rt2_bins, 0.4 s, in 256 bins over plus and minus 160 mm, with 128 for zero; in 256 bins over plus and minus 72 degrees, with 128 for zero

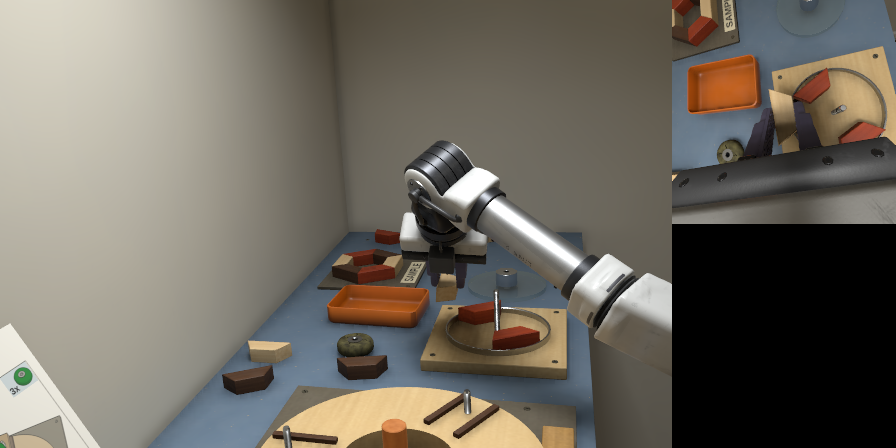R 638 229 102, 28 -52 -81, -92 -38 -7, 25. Camera 163 1063 467, 60 -75 -27, -79 -60 -9

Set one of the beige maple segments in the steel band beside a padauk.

0 118 126 113 124 131 125 218
